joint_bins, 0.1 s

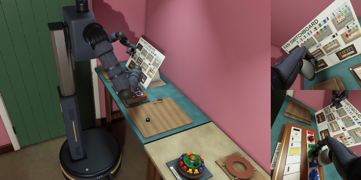R joints 17 37 -57 109 38 -50 -6, 380 -59 876, 0 0 -100, 49 87 0, 19, tips 15 30 124, 24 63 126, 6 64 125, -10 42 56, -22 42 51. L joints 7 28 -25 123 7 -86 40, 465 198 988, 0 0 -100, -99 -11 0, 0, tips 21 -44 80, 18 -46 124, 6 -44 75, -10 -40 66, -22 -39 60. Torso joints 860. Base. Camera -242 -1384 1853, 35 74 -57, 91 -41 3

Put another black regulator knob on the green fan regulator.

128 128 128 127 128 129 127 10 128 128 128 128 128 128 128 128 128 128 128 128 128 128 128 128 128 128 128 128 128 128 0 128 128 128 128 128 128 128 128 128 128 128 128 128 128 128 128 128 128 128
